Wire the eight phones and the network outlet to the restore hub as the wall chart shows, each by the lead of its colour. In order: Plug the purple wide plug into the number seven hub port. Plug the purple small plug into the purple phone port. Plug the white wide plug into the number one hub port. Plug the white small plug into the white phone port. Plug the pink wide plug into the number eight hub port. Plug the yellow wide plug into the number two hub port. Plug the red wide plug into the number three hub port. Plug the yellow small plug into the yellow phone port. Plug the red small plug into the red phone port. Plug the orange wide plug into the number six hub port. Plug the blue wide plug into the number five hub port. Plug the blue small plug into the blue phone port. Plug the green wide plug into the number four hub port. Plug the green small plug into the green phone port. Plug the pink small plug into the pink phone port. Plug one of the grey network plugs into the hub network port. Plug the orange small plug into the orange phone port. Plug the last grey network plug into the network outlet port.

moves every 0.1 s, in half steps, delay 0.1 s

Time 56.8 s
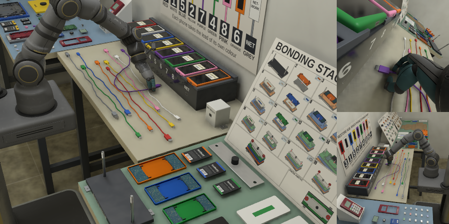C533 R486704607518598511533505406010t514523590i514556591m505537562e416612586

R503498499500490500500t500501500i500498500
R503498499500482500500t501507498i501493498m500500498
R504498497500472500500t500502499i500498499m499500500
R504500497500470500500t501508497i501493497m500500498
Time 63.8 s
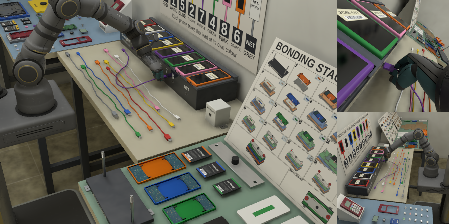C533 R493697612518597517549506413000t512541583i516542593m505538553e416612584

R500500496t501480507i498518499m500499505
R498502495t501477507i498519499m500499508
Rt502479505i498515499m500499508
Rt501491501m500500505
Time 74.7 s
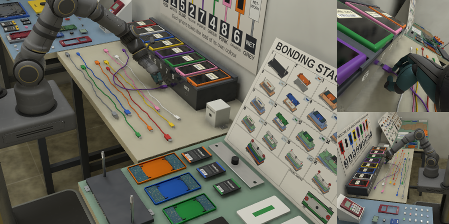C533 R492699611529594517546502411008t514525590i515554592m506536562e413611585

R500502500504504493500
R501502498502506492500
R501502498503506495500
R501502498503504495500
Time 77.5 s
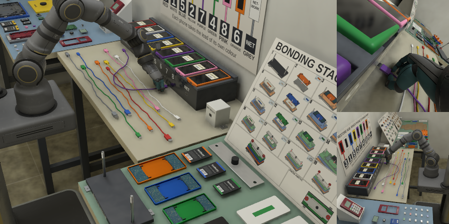C533 R493704606517598514544505410002t514529590i515551592m506536562e419614584

Ri500495500
Rt500502500i501495500
Rt500503500i501495500
Rt500503500i501495500
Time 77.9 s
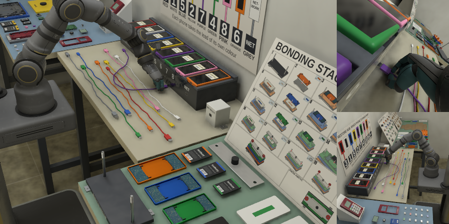C533 R493704606517598514544505410000t514530590i516546592m506536562e419614584

Rt501503498i501496498
Rt502512493i502488492m500500498
R502498501t503519487i504482486m500500497
R502488501t503520486i504482485
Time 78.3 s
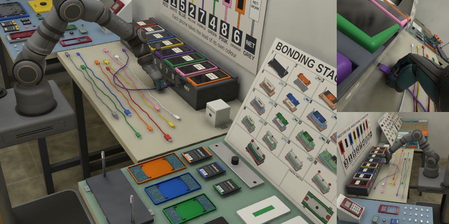C533 R493704606516598514544505410000t515532590i516544591m506537561e419614584

R502472501t503520487i504482486m500500497
R496456500m500500497
R472448501497496494500
R453450502494494490500m500500497
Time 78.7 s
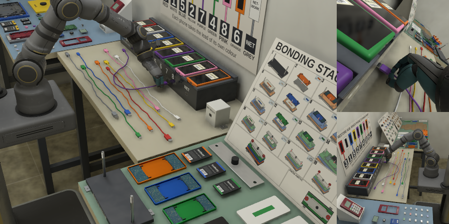C533 R493699607517598514544505410000t515532590i516544591m506537557e417613584

R463470509494492490500
R491494516
R510508515m500500498
R513510510
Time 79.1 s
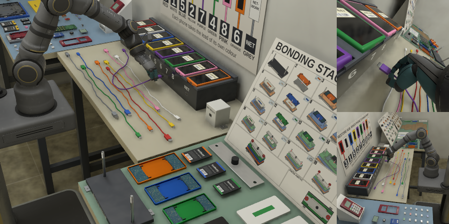C533 R488695609521597512548500412000t515532590i516544591m506537555e411609584

hold
Rm500501499
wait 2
R506504501502500501500
R511506504505498503500
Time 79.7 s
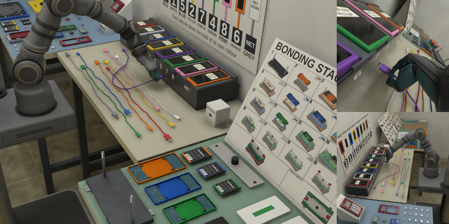C533 R489696609521597512548500412000t515532590i516544591m506538553e412610584

R515508506
R514504508
R512502507
R509500505
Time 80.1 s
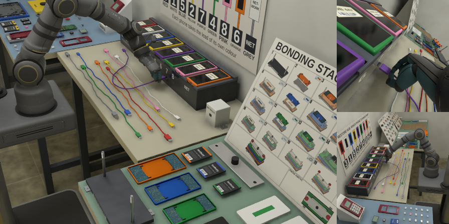C533 R491697610520597514548503413000t515532590i516544591m506538553e414611584

R508500502
hold
hold
hold
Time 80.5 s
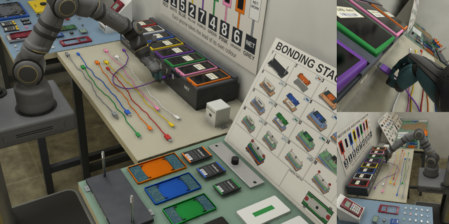C533 R492697610520597514548503413000t515532590i516544591m506538553e414611584

R507496504503498502500
R510496506505498503500
R512494507510498503500
R514496508510498503500
hold
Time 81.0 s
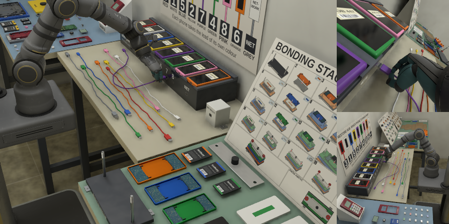C533 R492697611518597517549506413000t514533590i516544591m506538553e415611584

hold
R509498509
hold
hold
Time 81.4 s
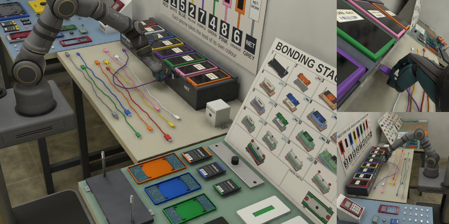C533 R493697611517597519549509413000t513533590i516544591m506538553e415611583

R510498510
R513498514
R514498517
R515498518
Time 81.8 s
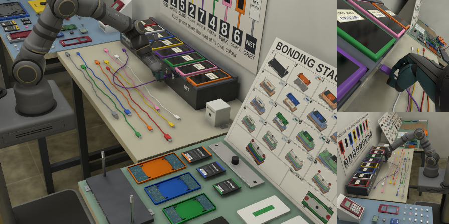C533 R493697611517597519549509413000t513533590i516544591m506538553e415611584

hold
hold
hold
R513500514
R514500517
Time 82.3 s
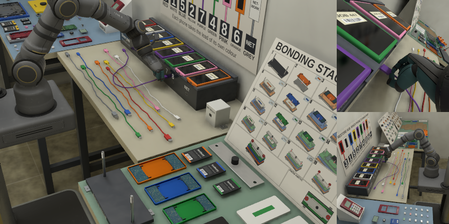C533 R493696612517597519549509413000t514533590i516544591m506538553e415612584

hold
hold
R509500512
R506500506
R504500505
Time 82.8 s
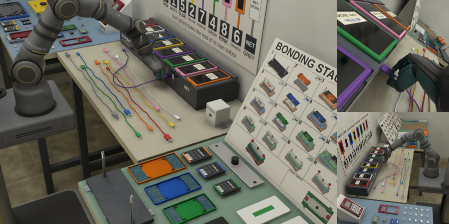C533 R493696612517597519549509413000t513533590i516544591m506538553e416612584

R503500502
hold
R503500504
hold
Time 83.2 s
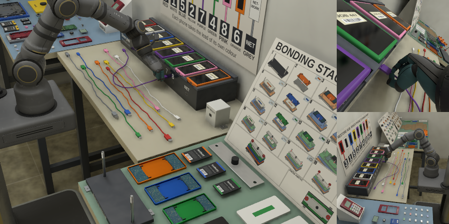C533 R493696612517597520549509413000t514533590i516544591m506538553e415611584

hold
R501500503t504517489i504483487
Rt502507495i501494494m500499504
Rt501495500i499507499m500500505
R497498501t501490502i499512500m499499508
R490484497t501489503i499512501
R483472490t500493501i499509501m500500504
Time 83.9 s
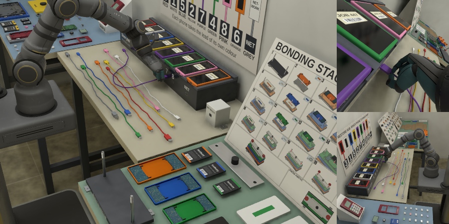C533 R493696612517597520549509413001t514529590i515550590m506537558e415611584

R474464485i500502500
R470466483t500500499i500499500m500500501
R478476486
hold
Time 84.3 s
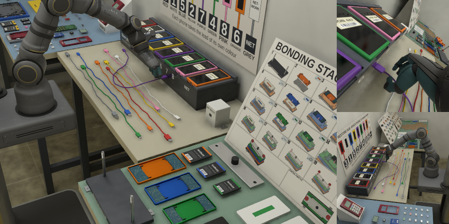C533 R489691610517596520550509414011t514523591i515557591m505537562e409608582

R497496496
R498500499499500502500
hold
R500500500
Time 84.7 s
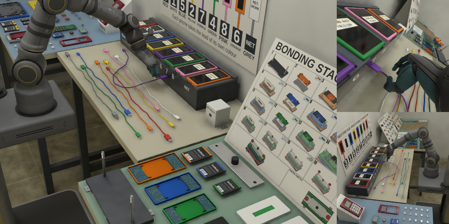C533 R488690609517597519549509414011t515523591i515556591m505536562e407607582

B500501500
B500509500
B500522500
B501530500
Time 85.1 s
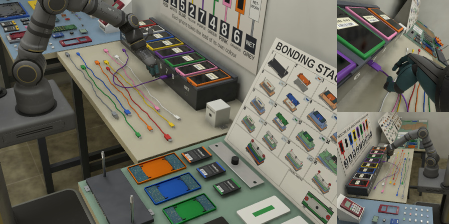C533 R486690612517597520549509414011t515523591i515556592m505536562e405607585

B501525500
B500512500
hold
hold
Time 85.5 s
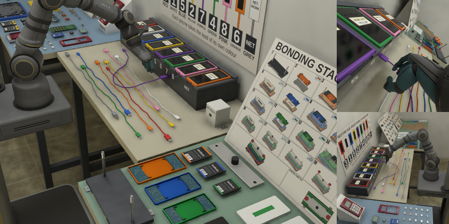C533 R483690619517597519549508413011t515523591i515556591m505536562e402607591

hold
hold
hold
hold
R488502525501502498500
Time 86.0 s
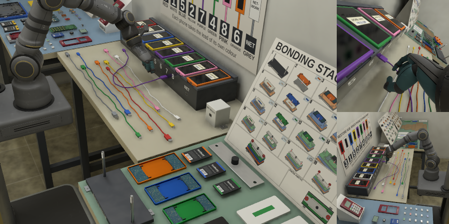C533 R483690618517597519549509413011t515523591i515556591m505536562e402607591

R474506554499504497500
R458508584498506495500
R451510601498506495500
R446510610498506495500
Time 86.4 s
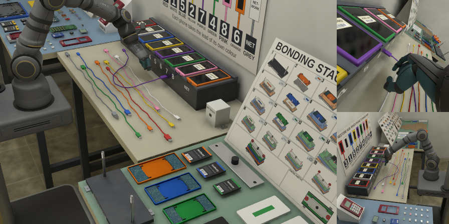C533 R478691628519596518548507412011t515523591i515556591m505536562e403608593

R445510611498508495500
R445510611498508495500
R444512613498508495500
R444512613498506495500
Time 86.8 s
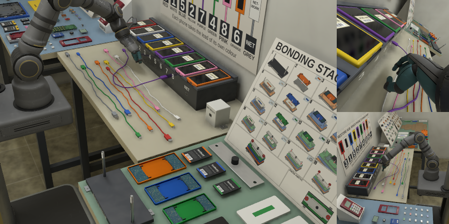C533 R469693647523596516544505410011t515523591i515556591m505536562e406611601

R444512613498506495500e520544566
R445510611499508493500
R445510611499508493500
R446510610499508493500
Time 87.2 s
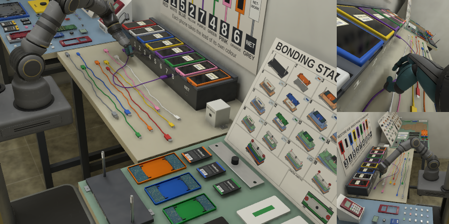C533 R459694666528595514540502408011t515523591i515556591m505536562e409618613

R448512606498508495500
R456510588
R468508567499504497500
R480502539
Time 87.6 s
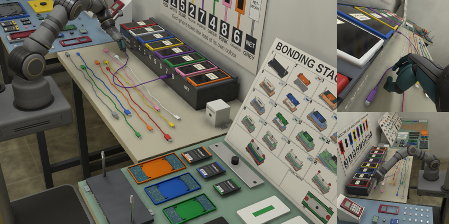C533 R450696683531594512536500407011t515523591i515556591m505536562e408629627

R491500520
hold
hold
hold
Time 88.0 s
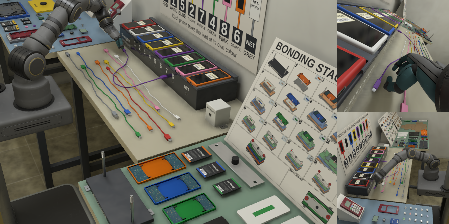C533 R448697687532594512535500406011t515523591i515556591m505536562e406633631

R501500498t500503500i500497500
R501502498t500505500i500495500
R501504498
R504504500i501495500
R517510507i501495500
R531518515500498500500t500501500i501495500
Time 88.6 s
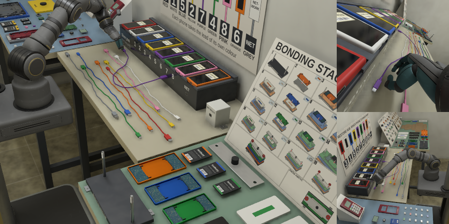C533 R449697687532594512535500406004t515527591i515551592m505536562e406633632

R538524519t500502500i500495500
R535526519501496498500t500503500i500495500
R525526512t500504500i500495500
R513524505t500504500
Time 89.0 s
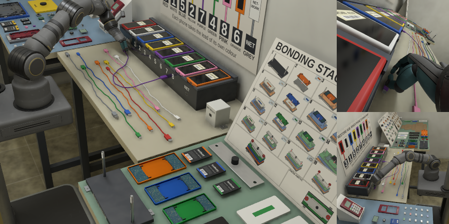C533 R454701690532594512536499407000t515529591i516545592m505536562e407639635

R504516500t500504499
R500508500t500504499i500499499
R497504498t499505500
R495504497t500502499i501497498m500500499
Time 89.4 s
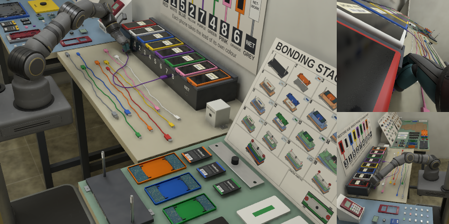C533 R455704691532594513537500407000t515533591i516543592m505536562e408641636

R486504492m500500498
R479504488499500502500m500500497e503486490
R473502487e502480488
R471502486t498502499m500500498e502480488
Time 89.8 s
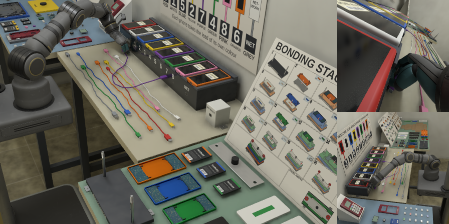C533 R454704691532594513537500407000t517533590i517542592m505536560e407640635

R471502486m500500498
R471502486
R476502489
R485500494500498500500
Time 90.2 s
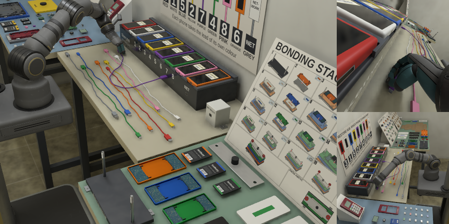C533 R449704689532594513537500407000t516533590i517542592m505536558e408636633

R495488497500490500500
R501476498499480502500i500498499
R501474498498460503500
R499480497500442504500t500501499
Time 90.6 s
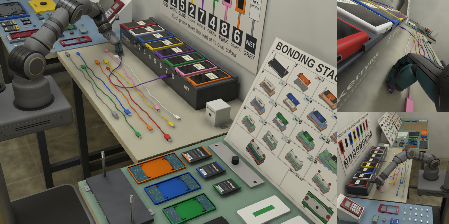C533 R447702688530594515543500410000t515533590i516542592m505536558e407631630

R497488496499428506500
R496490495497424505500
R495492497497422505500
R497492498497422505500e497454439
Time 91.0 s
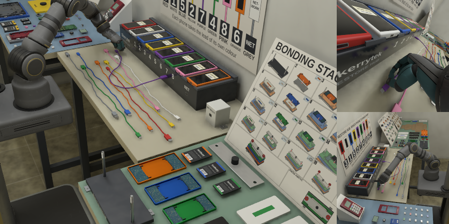C533 R447700688521595523572501430000t515533590i516542592m505536558e406623623

R497492498497420505500e500458438
R497492496495420504500
R497492498495420504500
R497494498494422503500
